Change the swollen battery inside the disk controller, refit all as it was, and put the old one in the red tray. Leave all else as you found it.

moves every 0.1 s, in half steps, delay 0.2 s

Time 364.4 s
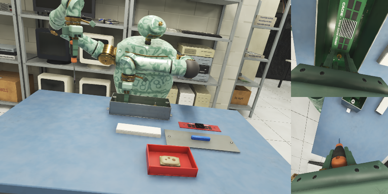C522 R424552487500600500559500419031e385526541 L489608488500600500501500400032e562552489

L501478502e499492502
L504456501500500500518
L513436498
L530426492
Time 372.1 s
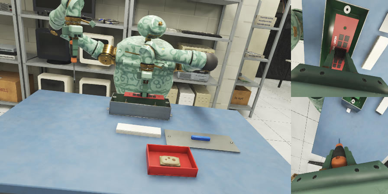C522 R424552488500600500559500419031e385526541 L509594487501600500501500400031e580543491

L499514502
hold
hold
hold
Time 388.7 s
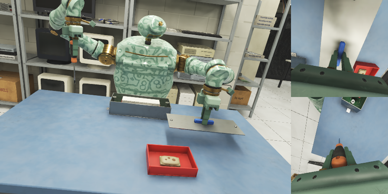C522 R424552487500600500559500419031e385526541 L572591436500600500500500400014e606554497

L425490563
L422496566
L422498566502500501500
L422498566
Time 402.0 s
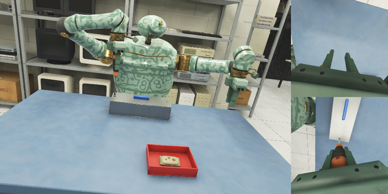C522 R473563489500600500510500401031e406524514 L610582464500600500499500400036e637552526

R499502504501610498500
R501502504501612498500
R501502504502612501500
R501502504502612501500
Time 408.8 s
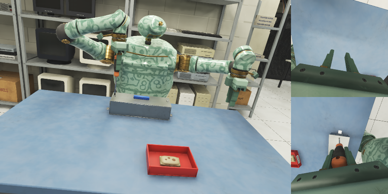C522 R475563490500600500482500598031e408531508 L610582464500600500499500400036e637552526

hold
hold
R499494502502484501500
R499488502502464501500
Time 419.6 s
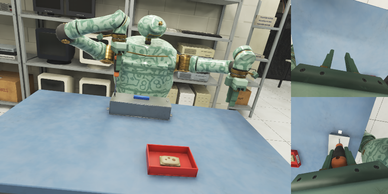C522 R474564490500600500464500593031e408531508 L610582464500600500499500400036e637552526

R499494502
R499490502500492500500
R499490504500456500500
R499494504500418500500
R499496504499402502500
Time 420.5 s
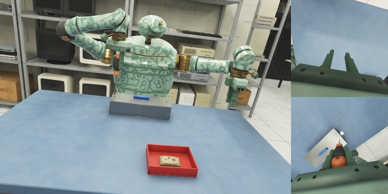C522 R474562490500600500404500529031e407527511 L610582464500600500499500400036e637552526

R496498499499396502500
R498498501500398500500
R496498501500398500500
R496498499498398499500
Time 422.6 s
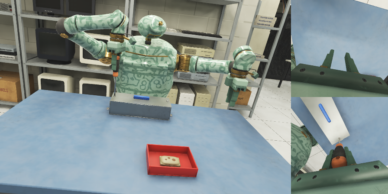C522 R473564490500600500453500412031e406525513 L610582464500600500499500400036e637552526

R503502503502612501500
R503502503502612501500
R503502503500610500500
R501502502501610498500
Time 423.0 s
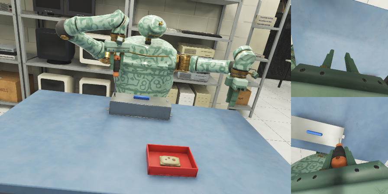C522 R474564490500600500401500487031e407527511 L610582464500600500499500400036e637552526

R502502501502608499500
R499498502500486500500
hold
hold
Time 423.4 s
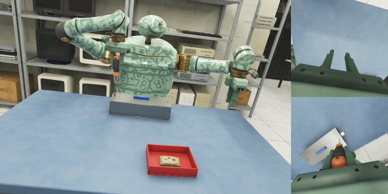C522 R474564490500600500405500530031e407528510 L610582464500600500499500400036e637552526

hold
hold
R504478501500496500500
R510458501500492500500
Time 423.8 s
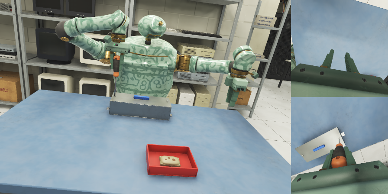C522 R474564490500600500402500522031e407528511 L610582464500600500499500400036e637552526

R527452502498480499500
R541476502499470502500
R548492500500464500500
R548498500500464500500
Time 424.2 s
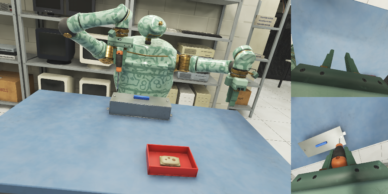C522 R481557490499600500400499504031e413523510 L610582464500600500499500400036e637552526

R548500500500464500500
R548498500500464500500
R548498500498464499500
R548500500498464499500
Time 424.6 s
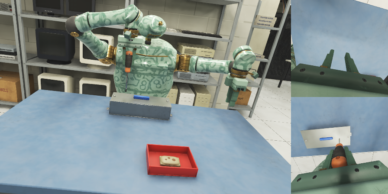C522 R491557490499600500403499476031e422520506 L610582464500600500499500400036e637552526

R548500502501464498500
R548498500501464498500
R548498500500464500500
R548498500500466500500
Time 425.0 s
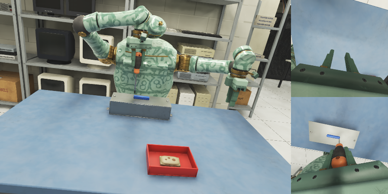C522 R501557489500600500412500453031e432519504 L610582464500600500499500400036e637552526

R548498500498464499500
R548500500498464499500
R548500502500464500500
R548498500500464500500
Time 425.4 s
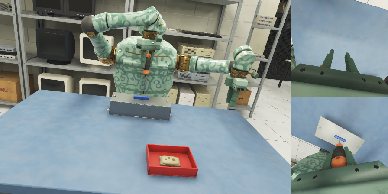C522 R513557489500600500431500428031e442518503 L610582464500600500499500400036e637552526

R548498500498464499500
R548498502498464499500
R548498502500464500500
R548500500500464500500
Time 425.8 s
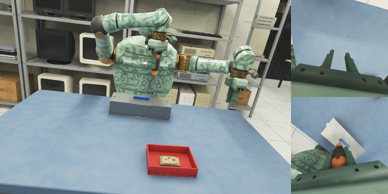C522 R522557489500600500450499413031e453517503 L610582464500600500499500400036e637552526

R548500500501466498500
R548498500501466498500
R546498499498464499500
R544498501498466499500
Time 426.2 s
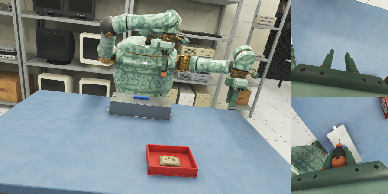C522 R535557488500600500479500402031e464517505 L610582464500600500499500400036e637552526

R535498502500474500500
R525500501500474500500
R513500500498448499500
R504498501498418499500
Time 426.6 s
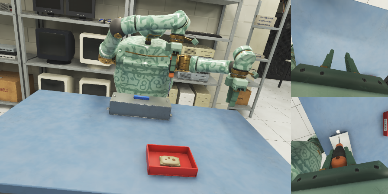C522 R542557488500600500504500400031e473517507 L610582464500600500499500400036e637552526

R499498502500404500500
R499498502500402500500
R499498502500400500500
R498498501500402500500
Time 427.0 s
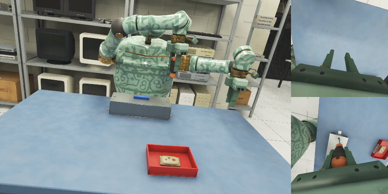C522 R542557488500600500562500422031e473516508 L610582464500600500499500400036e637552526

R498498501500402500500
R499498502498400499500
R499498502498400499500
R499498502499408502500
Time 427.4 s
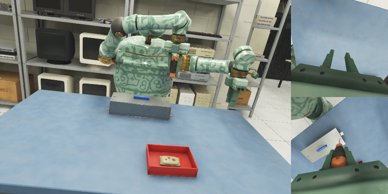C522 R542557488501600500599499486031e473516508 L610582464500600500499500400036e637552526

R500498500499444502500
R500498500500482500500
R499498502
R499500502500500500500
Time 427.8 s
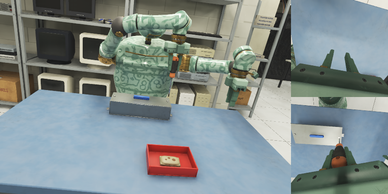C522 R542557488500600500595500530031e474515509 L610582464500600500499500400036e637552526

hold
R498510501
R498520501
R498522501
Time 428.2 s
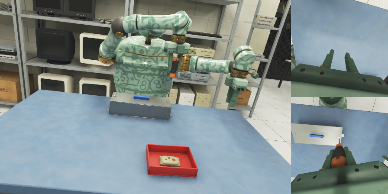C522 R542559488500600500595500530031e473516508 L610582464500600500499500400036e637552526

R498518501
R499514502
R499514502500506500500e495516488
R498508501500546500500e495512490
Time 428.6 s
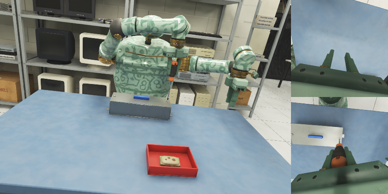C522 R541562488500600500595500530031e472518506 L610582464500600500499500400036e637552526

R496506501501588498500
R496506501502606499500
R498504501502610501500
R497504503502610501500
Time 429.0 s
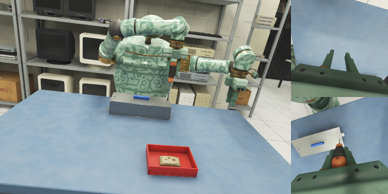C522 R541563488501600500597499476031e471519505 L610582464500600500499500400036e637552526

R496504505500610500500
R496504505500610500500
R499504504502610501500
R499504504502610501500
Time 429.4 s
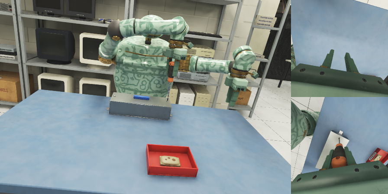C522 R540563489500600499538499408031e470519504 L610582464500600500499500400036e637552526

R500504506502610501500e500512494
R500504506502610501500
R501504504502610499500
R501504504502610499500
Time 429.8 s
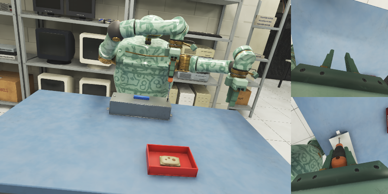C522 R540563490500600499457499410031e470521504 L610582464500600500499500400036e637552526

R503504505502610501500
R503504503502610501500
R503504503502610501500e504516493
R503504503502610499500
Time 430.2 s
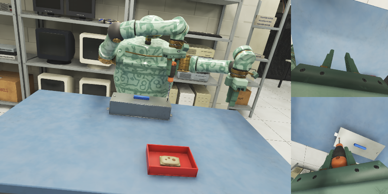C522 R541563490500600500404500471031e471522503 L610582464500600500499500400036e637552526

R504504501502610499500
R504504501502612499500
R504504501502612501500
R502504499502610501500
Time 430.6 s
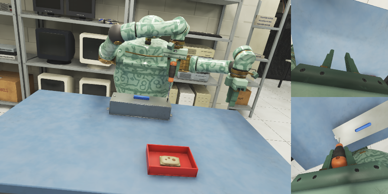C522 R541563490500600500410500543031e472524502 L610582464500600500499500400036e637552526

R502504499502610499500
R501504498502610499500
R501504498502602499500e503520490
R500504500502564501500
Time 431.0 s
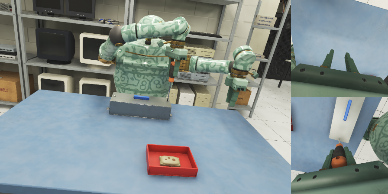C522 R542563489500600500481500598031e473526501 L610582464500600500499500400036e637552526

hold
R499504502500504500500
hold
hold
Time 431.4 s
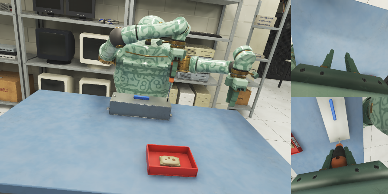C522 R542563489500600500499500600031e473527501 L610582464500600500499500400036e637552526

R499496502502484501500
R499490502500462500500
R499490504500432500500
R498494506500406500500
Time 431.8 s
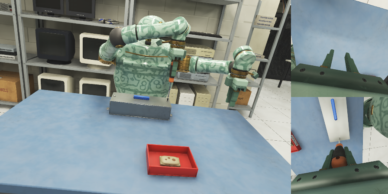C522 R542562489500600500486500599031e473526501 L610582464500600500499500400036e637552526

R498498506498394499500
R497498503498392499500
R495498503499392502500
R497498503499390502500
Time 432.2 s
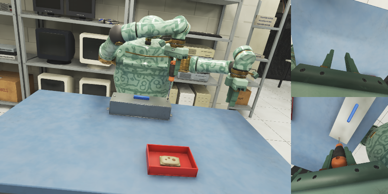C522 R541562490500600500415500552031e472524502 L610582464500600500499500400036e637552526

R497498503498392499500
R496498501498392499500e492498498
R494498500500390500500
R496498501500392500500
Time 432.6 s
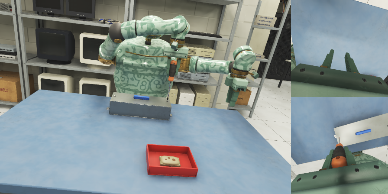C522 R541562490500600500404500472031e471522503 L610582464500600500499500400036e637552526

R498498499500392500500
R498498499500390500500
R499500498498390499500
R497498497498390499500
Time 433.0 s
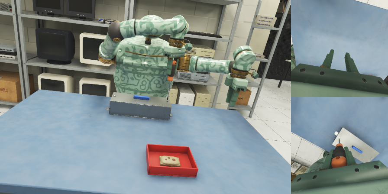C522 R540562490500600500447500415031e471520504 L610582464500600500499500400036e637551526

R499498498500392500500
R501498498500392500500
R501498498498390499500
R501498498498390499500
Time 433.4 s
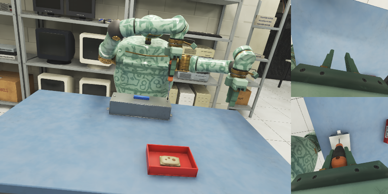C522 R540562489500600500527500404031e470519505 L610582464500600500499500400036e637551526

R501498498499392502500
R502500499499392502500
R504500501500392500500
R504500501498398499500e502504499
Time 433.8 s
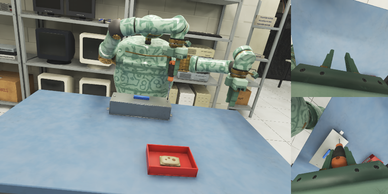C522 R541562488500600500594500465031e471518506 L610582464500600500499500400036e637551526

R502504501498436499500
R500510500500486500500
R498508501500542500500
R497504503500588500500
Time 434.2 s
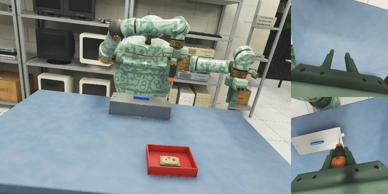C522 R541563488500600500600500496031e471519505 L610582464500600500499500400036e637552526

R495504503500606500500
R495504503502610501500
R497504503502612501500
R497504503502612501500
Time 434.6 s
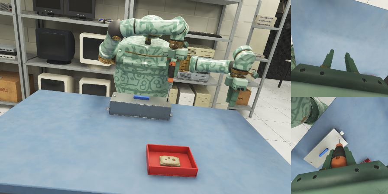C522 R540563488500600500568500427031e470519505 L610582464500600500499500400036e637552526

R498504506500612500500e498510493
R498504506500610500500
R499504504502610501500
R499504504502612499500
